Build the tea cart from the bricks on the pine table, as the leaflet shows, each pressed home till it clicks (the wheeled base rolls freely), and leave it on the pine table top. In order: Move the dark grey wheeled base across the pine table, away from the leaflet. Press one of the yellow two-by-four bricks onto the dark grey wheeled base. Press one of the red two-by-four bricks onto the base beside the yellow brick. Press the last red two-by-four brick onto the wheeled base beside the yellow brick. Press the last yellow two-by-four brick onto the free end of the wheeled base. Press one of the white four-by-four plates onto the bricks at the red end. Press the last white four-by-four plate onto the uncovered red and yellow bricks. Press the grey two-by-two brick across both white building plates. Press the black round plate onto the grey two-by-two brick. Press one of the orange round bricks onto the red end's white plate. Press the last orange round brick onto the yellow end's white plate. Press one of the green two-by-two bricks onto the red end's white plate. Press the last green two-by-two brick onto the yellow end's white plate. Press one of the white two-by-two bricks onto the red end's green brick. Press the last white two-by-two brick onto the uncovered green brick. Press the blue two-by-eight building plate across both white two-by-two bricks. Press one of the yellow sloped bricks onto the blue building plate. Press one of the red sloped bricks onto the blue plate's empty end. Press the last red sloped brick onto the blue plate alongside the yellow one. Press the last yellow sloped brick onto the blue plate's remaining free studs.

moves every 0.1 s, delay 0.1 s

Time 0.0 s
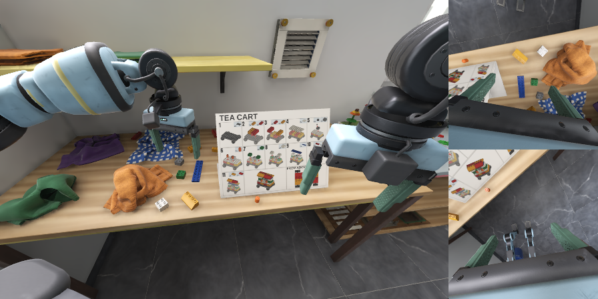C537 R552556292500600500596500471110e614513247 L468566337500600500404500530110e398524305 E517537

hold
R500498500e501504502 L500498500
R500493500e501507505 L500492500e501504502
R500486500e500505507 L500485500e502504504
R500480500501500500500e499500506 L500480500501500500500e502498503
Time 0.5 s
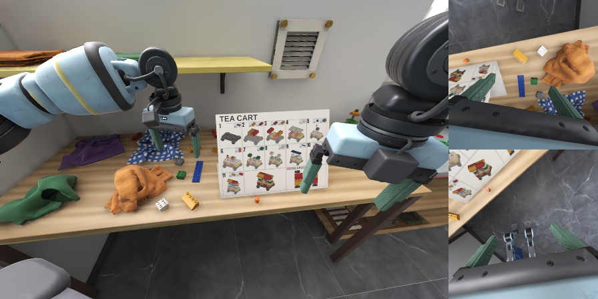C537 R553556292500600500596500471110e615516249 L468565337500600500404500530110e399526305 E517537

R500474500e498495506 L500474500e503492501
R500472499e496492505 L500472499e504489501
R499474500e496488503 L500474500e504486500
R500479500e497487501 L500479500500500500500e503485499
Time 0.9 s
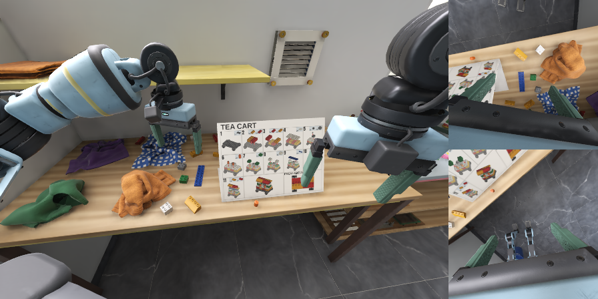C537 R553554295500600501596500471110e615524253 L469563340500600501405500530110e401533309 E517537

R500479500e497486500 L500479500e502484498
R500481499e497487500 L500481500e502485498
R500480499501500499500e497486499 L500479500e503485498
R500477500e496482498 L500477500501500500500e503481497
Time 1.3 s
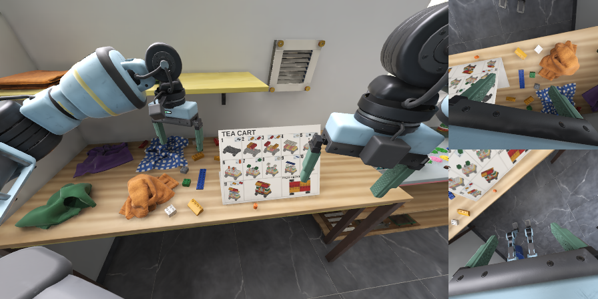C537 R554555298500600501596500471110e614528257 L469564343500600501404500530110e403536311 E517537

R499478500e496482497 L500479499e501480495
R500478500e496481496 L499478500e502479495
R500480500e496482495 L500479500e503480495
R500480500e495484495 L500481500e503481494
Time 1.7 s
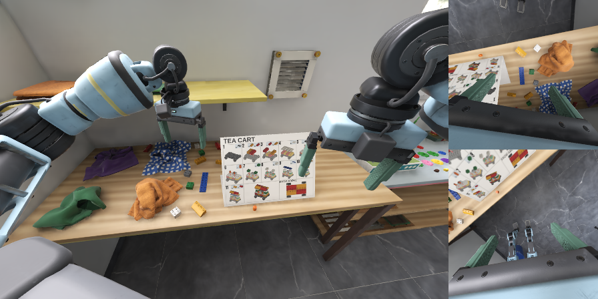C537 R556556303501600502596500471110e614531261 L471565348500600502404500530110e406538315 E517537

R500481500e494484494 L500482500e504481493
R500486501499500500500e494485493 L500486501499500500500e504482492
R500495501e495492494 Le504489493
R501502502498500501500e497502498 L500503501499500501500
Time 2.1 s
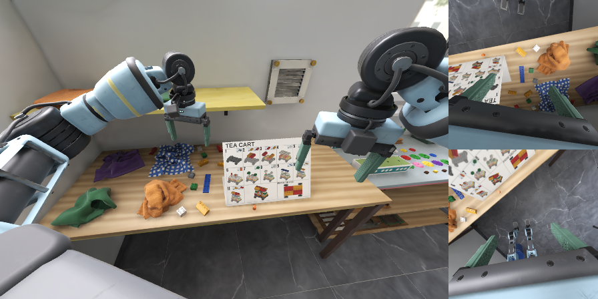C537 R558560311501600501596500471110e614535266 L473569356500600501404500530110e410541320 E517537

R501503501 L500504501
hold
L500496500
hold
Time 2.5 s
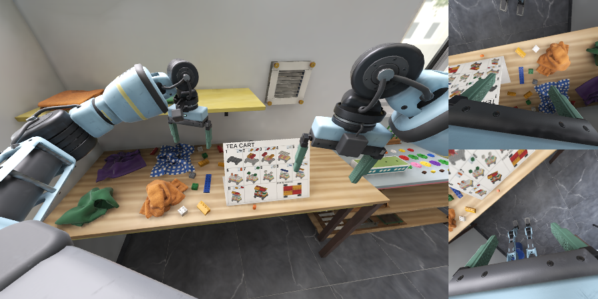C537 R559563313500600499596500471110e614538267 L474572357499600500405500530110e411542320 E517537

R500499500 L499498501500499500500
L496498507500495500500
L491497516500491499500e498489498
L482495530500487499500e499479498
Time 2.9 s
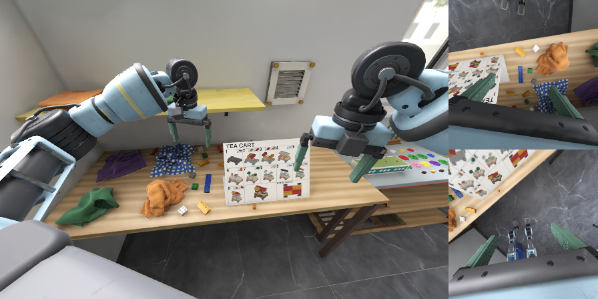C537 R559562313500600500596500471110e614537267 L473572359500600500403500525110e411542320 E517537

L475492542500485500500e504474498
L472493547500483500500e512482502
L473490546501484500500e517488503
L479494536501486500500
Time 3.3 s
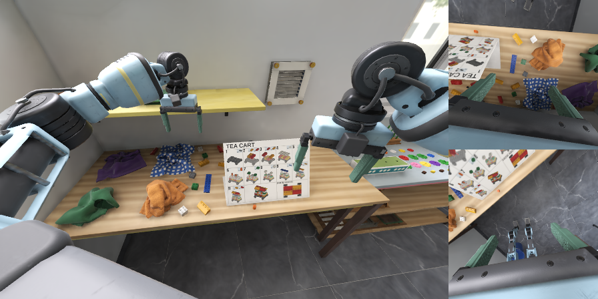C537 R559562313500600500596500471110e614537267 L463569377500600499400500502110e413534320 E517537

L487496523501489500500
L493498511501493500500
L498498503
L500499500500500500500
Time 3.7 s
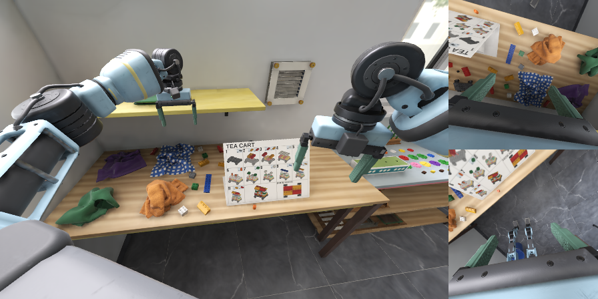C537 R559562313500600500596500471110e614537267 L457567386501600500401501489110e419532321 E517537

hold
hold
hold
R502501501501512501465e506490493 L497499493
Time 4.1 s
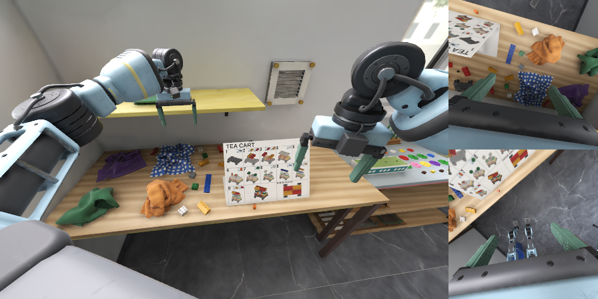C537 R559562313500600500596500471110e614537267 L458567386501600500401501489110e419532321 E517537

R506503502502526502500e511477485 L492497484
R512505504503537504500e515475479 L486495471
R518507506504544505500e516487479 L482493460
R521510507504547504500e516500482 L479494454
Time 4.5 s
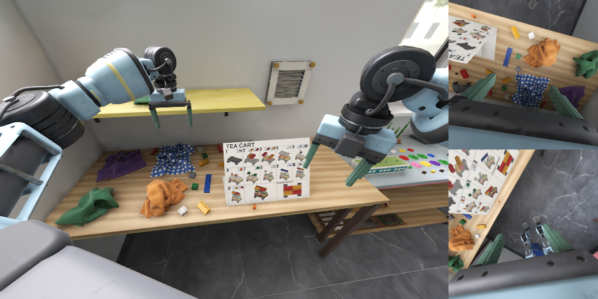C537 R563564314497600504576505435075e618530262 L453566377500600500401500489110e410532319 E517537

R522511508505547503500e514503485 L478493453e455499476
R523511509506547502500 L478495453e459497474
R524509508506548502500 L480494456e466497475
R523508507506548501500 L484494466
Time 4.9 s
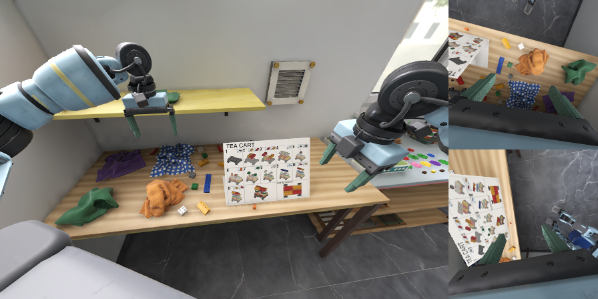C537 R572569318499599514516514402075e623530255 L444563357500600501401500489110e391532309 E517537

R523510507506547499500 L490497478
R518508506505540498500 L496500490
R512504504504532498500
R505501501502518499500
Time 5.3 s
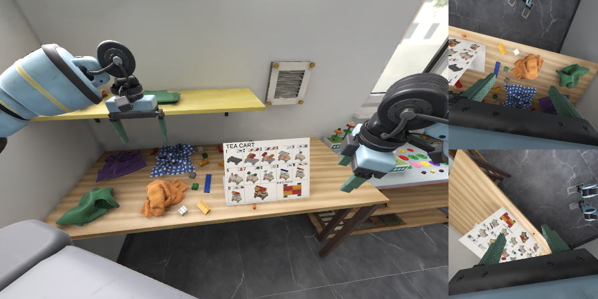C537 R581572320510598519455522413075e626531252 L440562349501600500401501489110e383533303 E517537

R501500500
hold
R500500500
R500500500500500500500 L500500500
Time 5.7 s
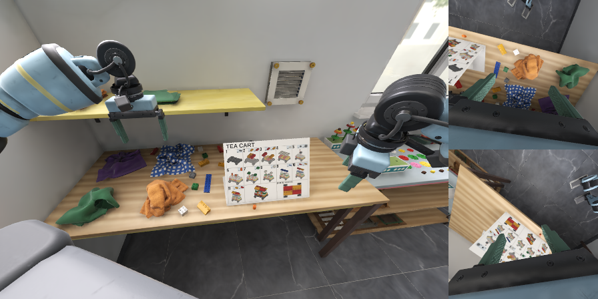C537 R582572321513597519446523419075e625531253 L440562349501600500401501489110e383533303 E517537

B501498502
R500500500 B504496505
B507493508
L501500501 B509490511
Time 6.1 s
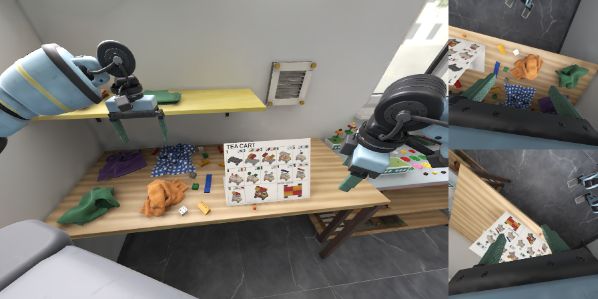C537 R582572321513597519446523419075e625531253 L440562349501600500401501489110e383533303 E517537

B512486515
B515483519
B518481522
B520479524
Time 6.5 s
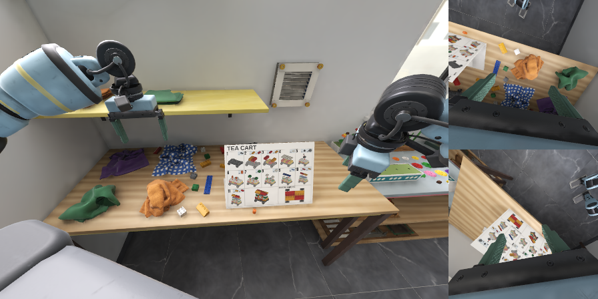C537 R582572321513597519446523419075e624531251 L440562349501600500401501489110e383533304 E517537

B522476527
B524473530
B526471533
B528470535
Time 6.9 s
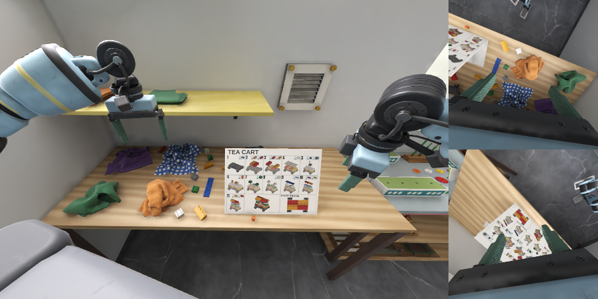C537 R582572321513597519446523419075e624531251 L440562349501600500401501489110e383533304 E517537

B530468537
B532467539
B533465541
B534464542
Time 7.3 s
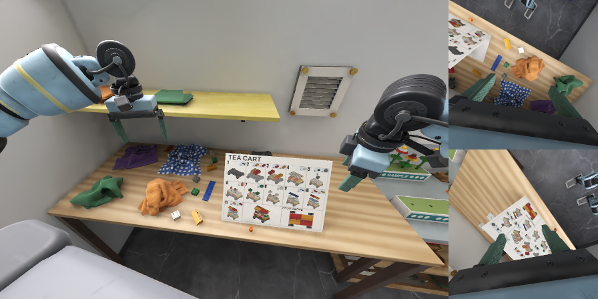C537 R582572321513597519446523419075e624531250 L440562349501600500401501489110e382533304 E517537

B535463543
B536462544
B537461544
B537461544
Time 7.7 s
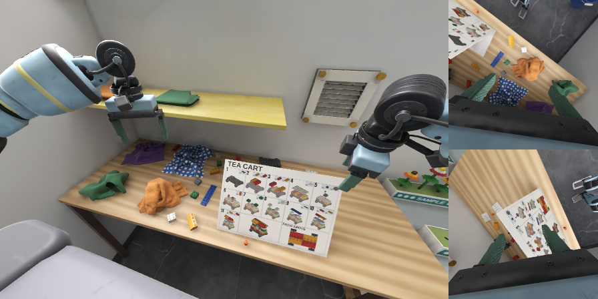C537 R582572321513597519446523419075e623531250 L440562349501600500401501489110e382533304 E517537

B536462544
B536462545
B536462544
B536462543
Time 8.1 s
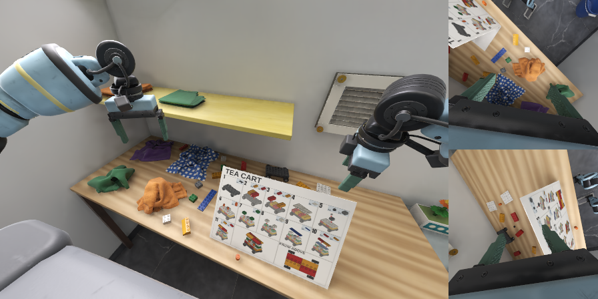C537 R582572321513597519446523419075e623531250 L440562349501600500401501489110e382533304 E517537

B534464542
B533465541
B532466539
B530468537
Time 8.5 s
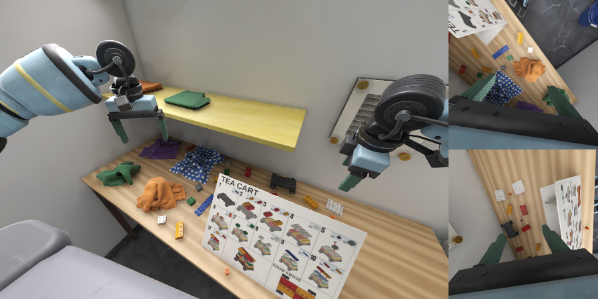C537 R582573321513597519446523419075e623531250 L440562349500600500401500489110e382533304 E517537

B528470535
B526472533
B525473531
B523475528
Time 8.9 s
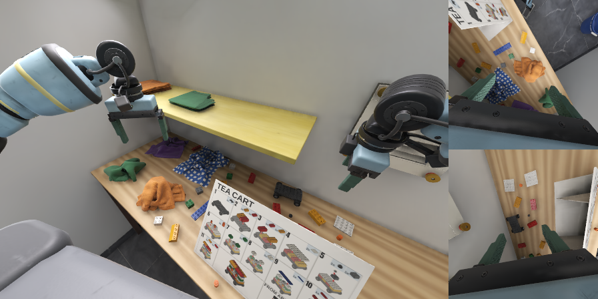C537 R582573321513597519446523419075e624531251 L440562349500600500401500489110e382533303 E517537

B520478525
B518481522
B515483519
B512486515
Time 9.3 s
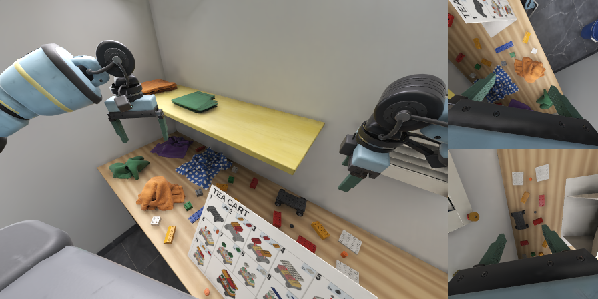C537 R582573321513597519446523419075e624531251 L440562349500600500401500489110e382533303 E517537

B509489512
B507492509
B504495506
hold
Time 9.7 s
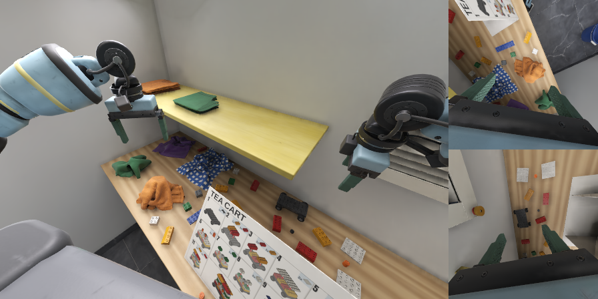C537 R582573321513597519446523419075e625531252 L440562349500600500401500489110e383533303 E517537

hold
R500500498
R502503494502500501500
R506509490504501503500
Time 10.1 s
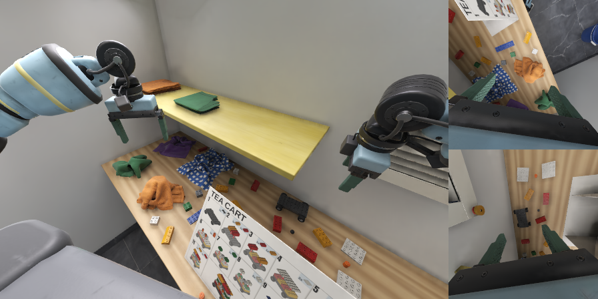C537 R582573320513597519446523419075e626531253 L440562349501600500401501489110e383533303 E517537

R510521485507501506500
R511534484510500507500
R509544489509498507500
R506550497507496506500
